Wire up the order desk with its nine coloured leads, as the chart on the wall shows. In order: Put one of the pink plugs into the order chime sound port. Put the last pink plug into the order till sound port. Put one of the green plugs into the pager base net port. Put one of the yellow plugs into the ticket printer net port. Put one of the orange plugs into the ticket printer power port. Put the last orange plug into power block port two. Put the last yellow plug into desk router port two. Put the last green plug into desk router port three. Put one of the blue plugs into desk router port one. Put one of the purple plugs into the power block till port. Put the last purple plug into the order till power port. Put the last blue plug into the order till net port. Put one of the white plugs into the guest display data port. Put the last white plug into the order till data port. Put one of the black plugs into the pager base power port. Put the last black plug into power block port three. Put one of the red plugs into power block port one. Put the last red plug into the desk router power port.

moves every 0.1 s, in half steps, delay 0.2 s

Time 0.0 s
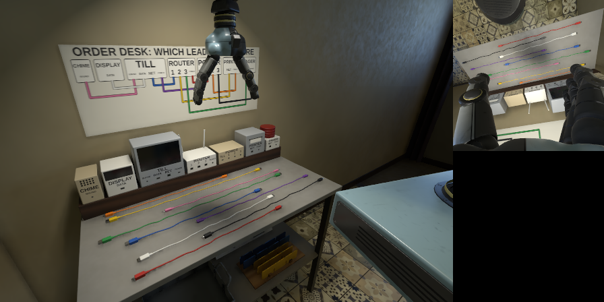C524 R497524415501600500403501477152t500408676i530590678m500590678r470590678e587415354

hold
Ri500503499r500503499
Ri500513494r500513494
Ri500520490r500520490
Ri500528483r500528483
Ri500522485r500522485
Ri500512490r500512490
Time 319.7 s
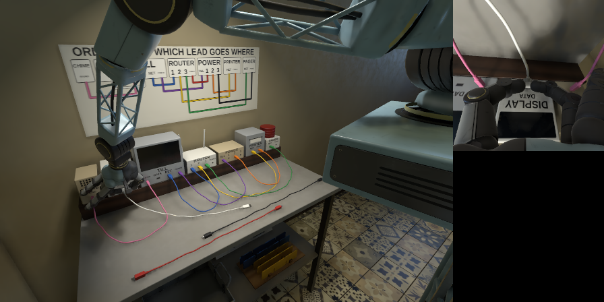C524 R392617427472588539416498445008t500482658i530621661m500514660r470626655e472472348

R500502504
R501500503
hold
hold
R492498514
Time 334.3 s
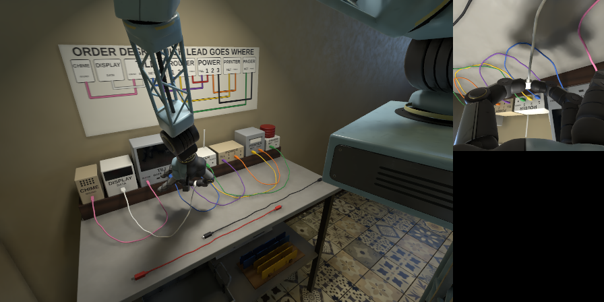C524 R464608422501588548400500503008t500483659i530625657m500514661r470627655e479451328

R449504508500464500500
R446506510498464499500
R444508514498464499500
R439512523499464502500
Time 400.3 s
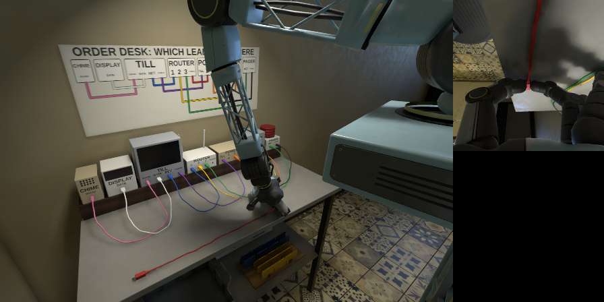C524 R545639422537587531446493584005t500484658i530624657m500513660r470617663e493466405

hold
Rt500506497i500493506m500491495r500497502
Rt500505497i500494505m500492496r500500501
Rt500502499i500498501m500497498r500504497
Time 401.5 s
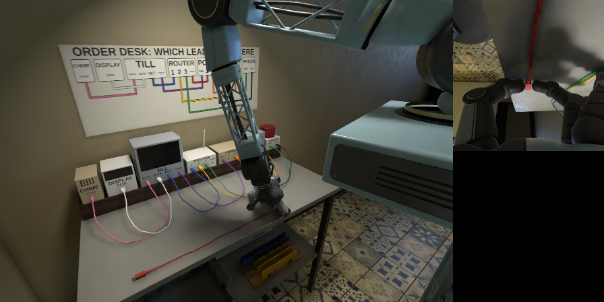C524 R545639422537587531446493584012t500481658i530625656m500516660r470624657e493466405

Ri500499501
hold
Ri500499501
hold
R503504499499500497500t500504500m500497500
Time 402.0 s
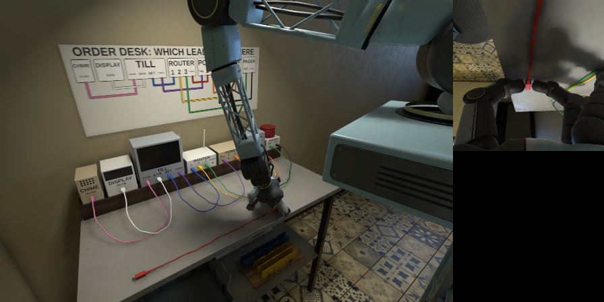C524 R545639422537587531446493584012t500481658i530625656m500517660r470624657e493466405

R506510497496500495500t500505500m500495500
R506510497494498494500
Rt500499500m500499500
R503508499t500502498i500494505m500495497r500498502
Ri500493507r500496503
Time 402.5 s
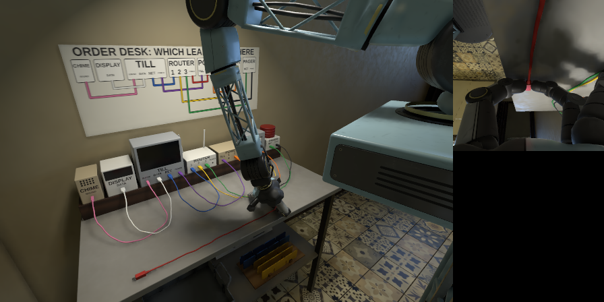C524 R546639421539587530446495584007t500484658i530628654m500514660r470624657e492467404

Rm500495498r500496504
Rr500496504
Rr500496503
Rr500497502
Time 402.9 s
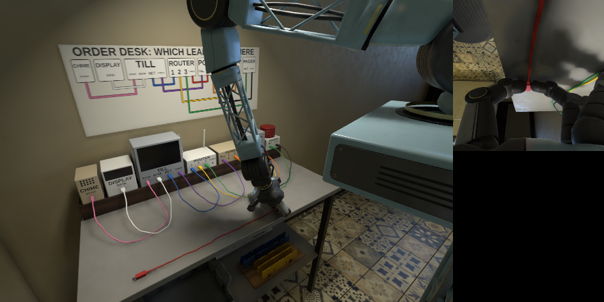C524 R546639421538587531446494584006t500484657i530627654m500514659r470621659e492467404

hold
Rr500500501
hold
hold
hold
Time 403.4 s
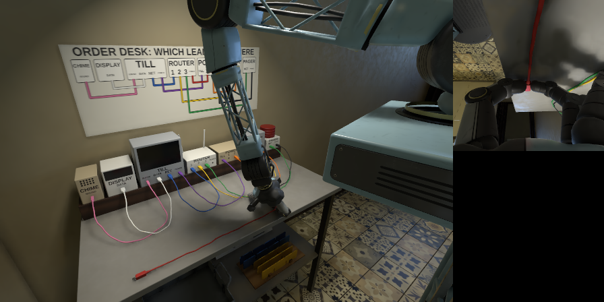C524 R546639421538587531446494584006t500484657i530627655m500513660r470618662e492467405

Rr500501499
hold
hold
Rr500499500
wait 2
R500500500500500500500
hold
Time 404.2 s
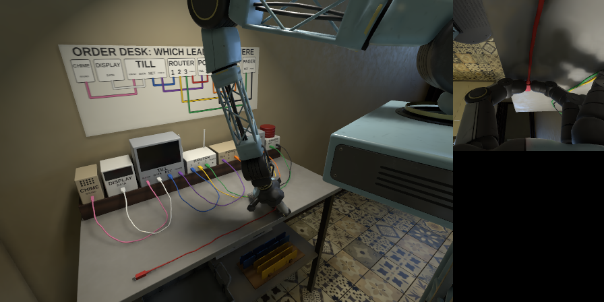C524 R546639421538587531446494584006t500484657i530627655m500513660r470617663e492467405

hold
hold
hold
Ri500496503
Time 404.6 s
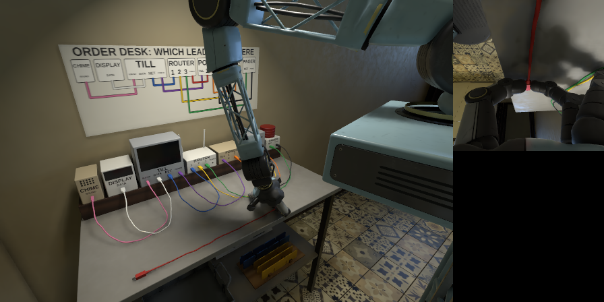C524 R545639422537587532446492584005t500484657i530624658m500513660r470617663e493466405

R500500500500500500500
hold
Rt500503499i500494505m500496498
Ri500494505m500495498r500499501
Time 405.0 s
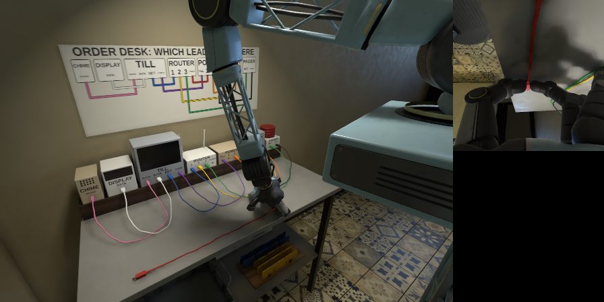C524 R545639422536587532446491584005t500484657i530622659m500513660r470617663e493466406

R500500500500500500500t500504498i500493505m500494497
Rt500505498i500493505m500493496r500498502
hold
Rt500506497i500495504m500491495r500497502
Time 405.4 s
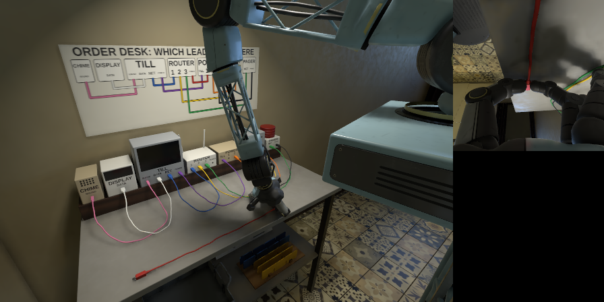C524 R545639422536587533446491584005t500484657i530620661m500513660r470616663e493466406

hold
Rt500503498i500499502m500495497r500502499
Rt500498499i500503498m500502499r500508494
Rt500495500i500505496m500505500r500510492
Rt500494500i500505495m500506500
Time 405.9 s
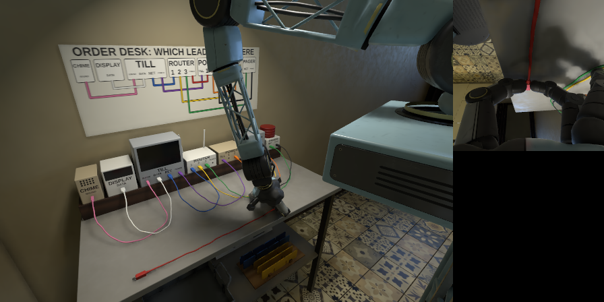C524 R545639422536587533446491584005t500485658i530619661m500513660r470614665e494466406

Ri500504496m500505501r500505496
hold
Rt500499500i500501499
hold
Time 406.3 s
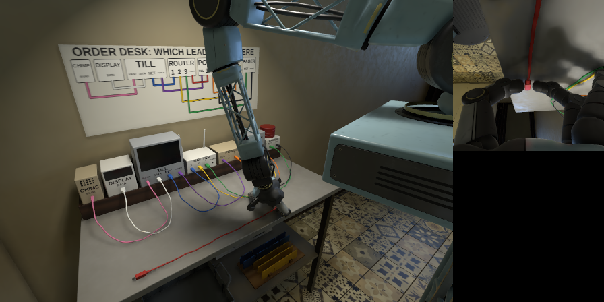C524 R545639422536587532446491584015t500480658i530624657m500518660r470624657e493466406

Ri500499501
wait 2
R505488499
R509472496
R508448498498500499500
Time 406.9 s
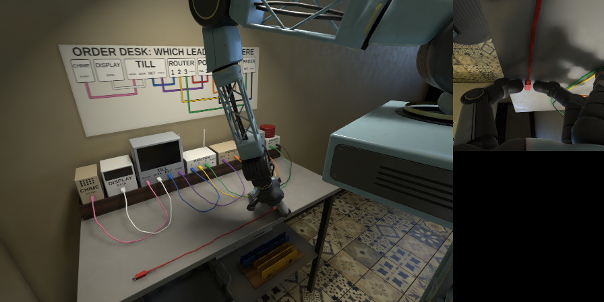C524 R545639422536587532446492584017t500479657i530625657m500519660r470625657e493466406

R505434499498502496500
R504442500498502496500
R504464500
R508484502
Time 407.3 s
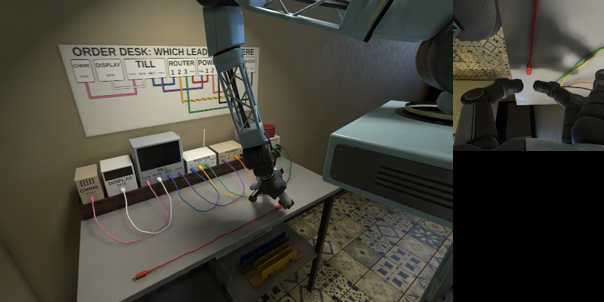C524 R546627421537587531446493584017t500479657i530624657m500519660r470625657e494456402

hold
R500500500
hold
R500502500
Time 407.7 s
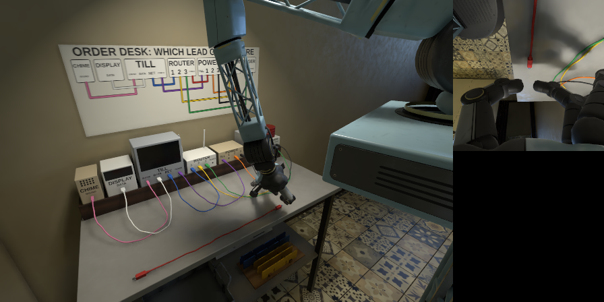C524 R548624421538587531446494584017t500479657i530624657m500519660r470625657e495451400

R497512501
R493524500500498500500
R492534502
R492538502500498500500
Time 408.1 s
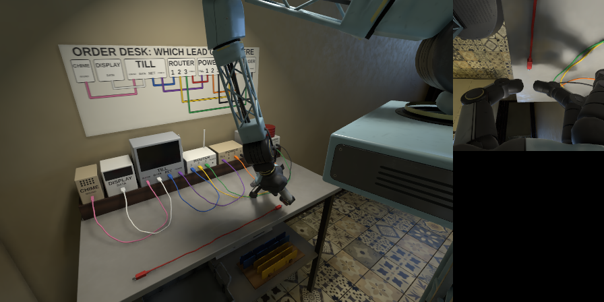C524 R547626421538587531446494584017t500479657i530624657m500519660r470625657e495452399

R495538501500498500500e496538519
R497538501
R499534502
R499528502
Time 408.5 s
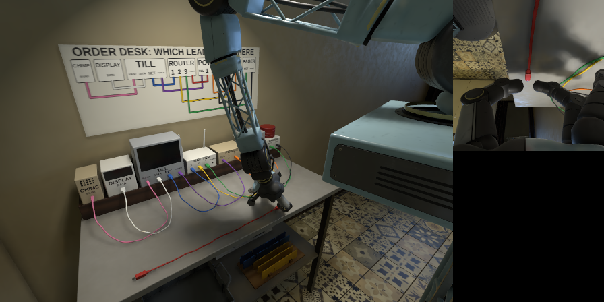C524 R546634422538587531445494583017t500479657i530624657m500519660r470625657e492460401

R501518498
R500512500
hold
hold
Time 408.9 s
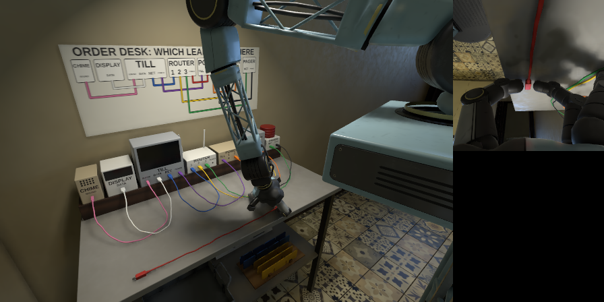C524 R546639422538587532445494583017t500479657i530625656m500519660r470625657e492466404

hold
Ri500498502
Rt500502500m500499500
R502500501497498498500t500505500i500499501m500495500
R502498501495498497500
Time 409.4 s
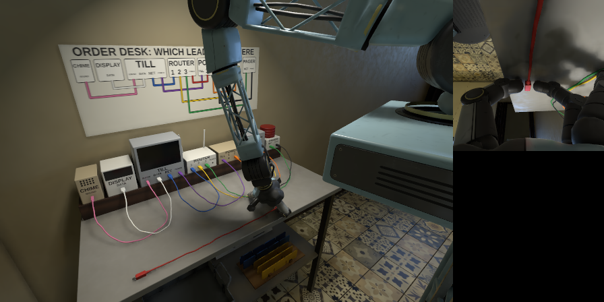C524 R545639422537587532445493583017t500479657i530626656m500519660r470625657e493467405

R502500501496498495500t500504500m500495500
R502500501498498496500t500503500m500495500
Rt500498500m500499500
Rt500502498i500496504m500495497r500498501
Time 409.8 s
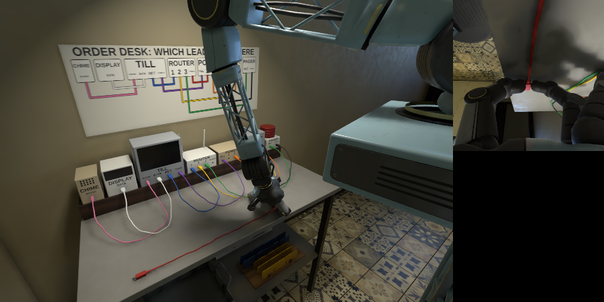C524 R546639422537587531444494583008t500483658i530626655m500514660r470625657e492466405

Ri500494506m500494497r500497502
Rt500503499r500497502
Ri500495504r500496504
Ri500495504
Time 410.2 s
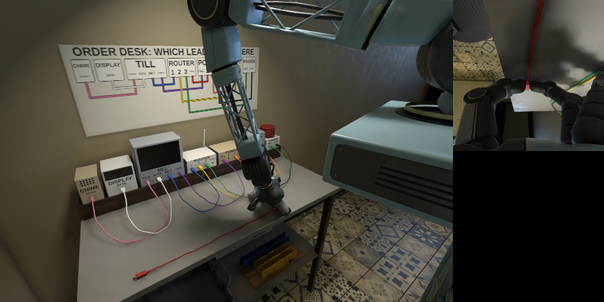C524 R545639422537587531444494583005t500483657i530626656m500512659r470622659e492466405

Rt500503499r500496503
Ri500493506r500499500
hold
Rr500499500
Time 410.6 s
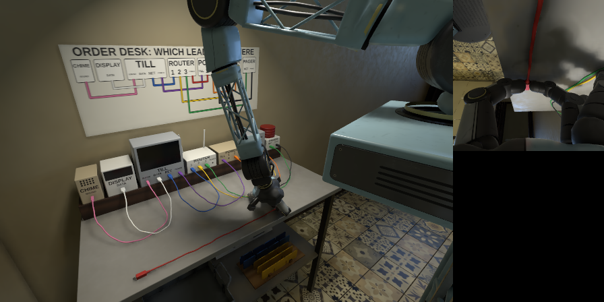C524 R545639422537587531444494583005t500483657i530625656m500511659r470618663e492466404

hold
hold
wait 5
R500500500500500500500
hold
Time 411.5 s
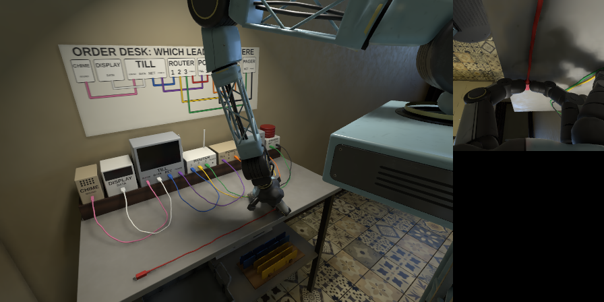C524 R545639422537587531444494583005t500483657i530625657m500511659r470617663e493466405

Rt500503499i500493505
Rt500504499i500493505m500494498r500500501
R500500500500500500500
Rt500505498i500495504m500493496r500498502
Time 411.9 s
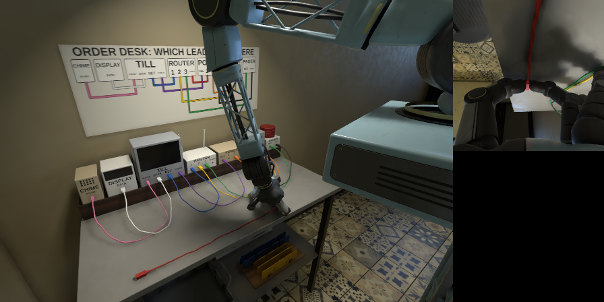C524 R545639422536587532444493583005t500483657i530622659m500512660r470617663e493466405

Rt500506497m500491495r500497502
Ri500496503r500497502
R500500500500500500500t500507496i500495504m500490494r500497502
hold
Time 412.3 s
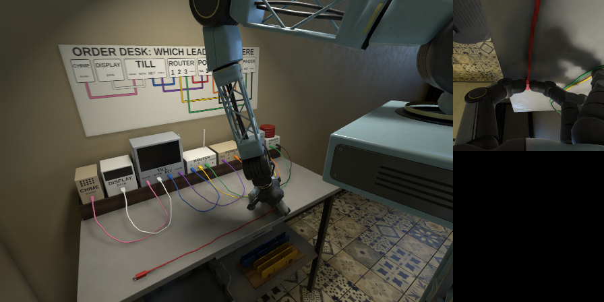C524 R545639422536588533444492583005t500484658i530620660m500512660r470615665e493466406

Rt500508496i500495504m500488493r500497502
Ri500495504
Ri500494504m500487493
Rt500506496i500497502m500491494r500502499
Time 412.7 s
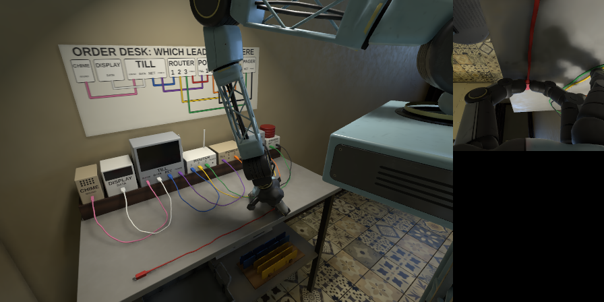C524 R545638422535588533444491583004t500484658i530618662m500512660r470612667e494466406

Rt500502498i500502498m500498497r500508494
Rt500498500i500506496m500504500r500512491
Rt500497500i500506496m500505500r500511491
Ri500505496m500506501
Rm500503500
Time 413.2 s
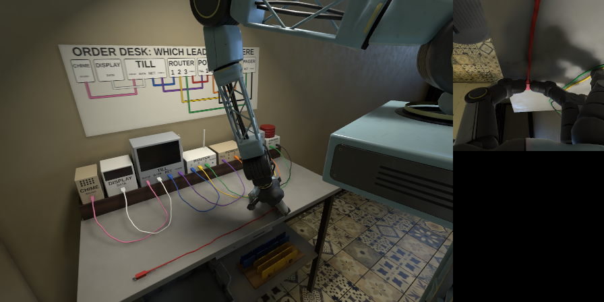C524 R545638422535588533445491583005t500484658i530620660m500512659r470618662e494466406

Ri500501499r500503497
hold
hold
R507504500496500495500t500504500m500497500r500502498
R513510498492500491500t500505500m500495500r500502498
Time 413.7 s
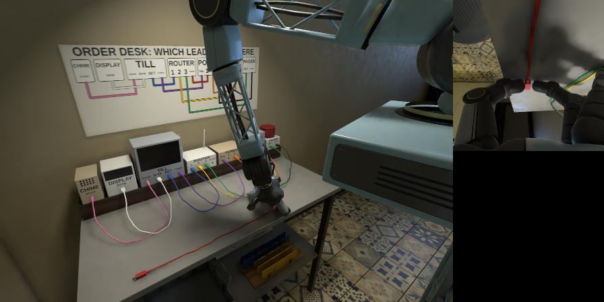C524 R545639422536588533444492583012t500481658i530625657m500517660r470622659e493466406

Rt500505500
Rt500499500i500497503m500499500
Rt500506496i500494505m500489494r500501499
R503506499498500496500t500512492i500492507m500479487r500498502
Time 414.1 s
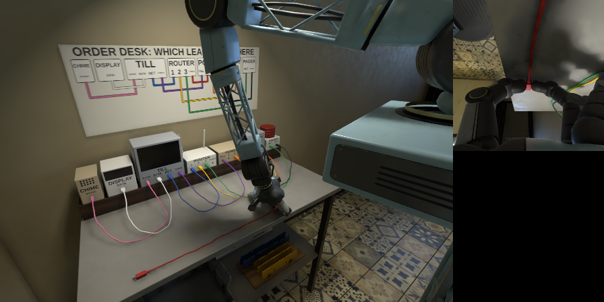C524 R546639422538587530444496583007t500484658i530628653m500515660r470622660e491467403

R503506499t500517489m500473482r500494505
R503504499t500516490m500475483r500492506
Rt500517490r500492506
Rt500517489m500474482r500494505
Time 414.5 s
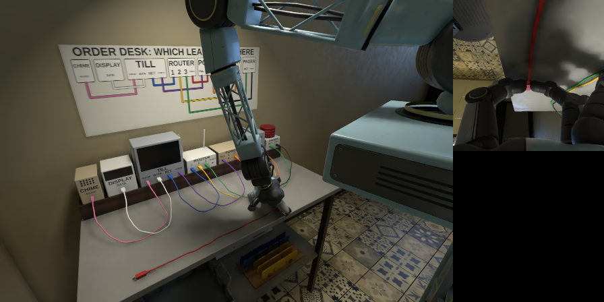C524 R546639422538587531444495583005t500485657i530628654m500513659r470619662e491467403

Rm500473482r500493505
hold
Rt500518489r500497502
hold
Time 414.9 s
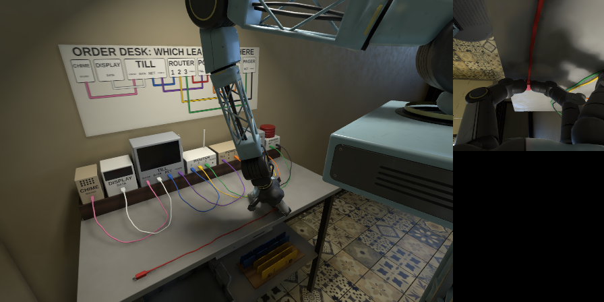C524 R546639422538587530444495583005t500485658i530628654m500513660r470611668e491467403

Ri500499501r500506496
hold
Rr500506495
Ri500498502r500506495
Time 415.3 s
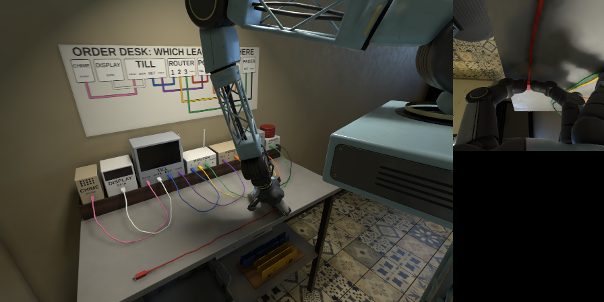C524 R546639422538587530444496583005t500485658i530628653m500513660r470608670e491467403

Rr500506495
Rr500506495
Rm500472481
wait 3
R502480501
R500454504
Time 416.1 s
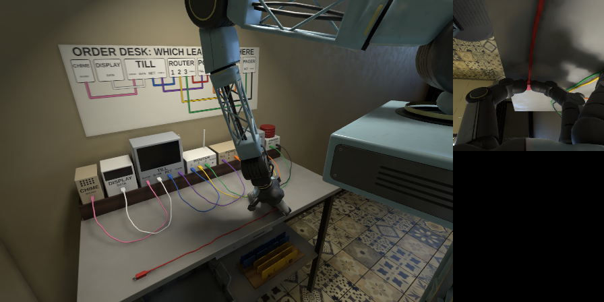C524 R546639422539587530444496583005t500485658i530628653m500513660r470610669e491467403

R493428512497488498500
R490416517497476498500
R485422526497470498500
R481438533499466497500
